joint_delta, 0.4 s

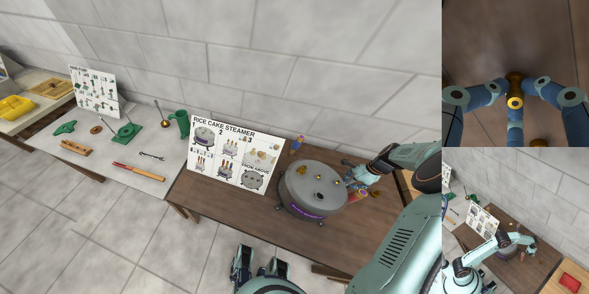R joints 25 50 74 6 47 20, 523 -261 29, 0 1 -100, 66 -75 -1, 16, tips 0 -16 147, 14 8 147, -14 8 147. Torso joints 225. Base. Camera 44 235 723, 56 20 -81, 34 -94 0

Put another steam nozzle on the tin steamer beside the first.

R500493502500505500484t500514492i482489488m519489487 B500500500
